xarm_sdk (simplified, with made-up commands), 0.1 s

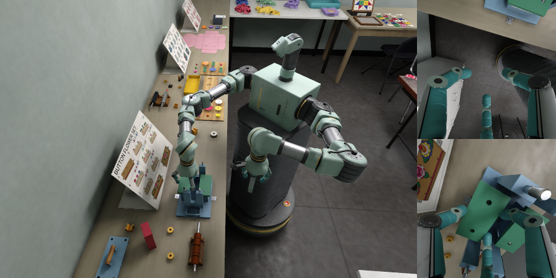R 606 -35 101, 2 -2 -100, -69 73 -3, 62, tips 0 -48 147, 29 18 145, -30 19 145. L 457 214 235, 0 0 -100, 0 -100 0, 63, tips 0 40 146, 34 -20 147, -34 -20 147. Base. Camera 981 541 1056, -47 -54 -70, -76 66 0
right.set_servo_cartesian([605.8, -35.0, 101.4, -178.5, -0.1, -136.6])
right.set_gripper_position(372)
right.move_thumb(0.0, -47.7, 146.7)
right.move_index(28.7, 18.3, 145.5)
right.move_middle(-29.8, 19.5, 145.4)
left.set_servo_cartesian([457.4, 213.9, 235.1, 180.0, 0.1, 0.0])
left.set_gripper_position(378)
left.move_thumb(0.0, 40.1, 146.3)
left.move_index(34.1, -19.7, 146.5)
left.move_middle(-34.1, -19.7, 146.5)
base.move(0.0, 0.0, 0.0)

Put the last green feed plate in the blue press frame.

right.set_servo_cartesian([606.0, -35.3, 94.0, -178.3, -0.5, -136.5])
right.set_gripper_position(283)
right.move_thumb(0.0, -31.8, 144.4)
right.move_index(29.2, 9.9, 144.4)
right.move_middle(-26.8, 7.7, 143.4)
left.set_servo_cartesian([457.5, 213.9, 235.1, 180.1, 0.1, 0.0])
left.set_gripper_position(381)
left.move_thumb(0.0, 40.3, 146.3)
left.move_index(34.9, -20.3, 146.1)
left.move_middle(-34.9, -20.3, 146.1)
base.move(0.1, -0.2, 0.0)
